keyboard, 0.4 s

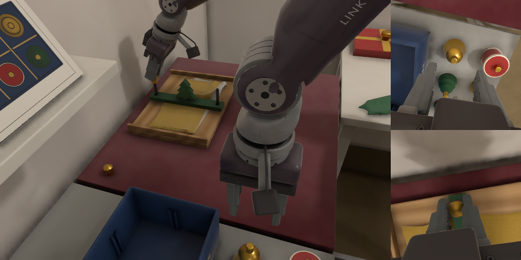R -144 430 764, -39 91 14, 33 0 94, 20. L 66 389 275, 0 100 0, 95 0 -31, 51. Base. Camera 533, -4 64 76, 100 6 0

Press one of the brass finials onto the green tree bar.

R> d1 f3 x20
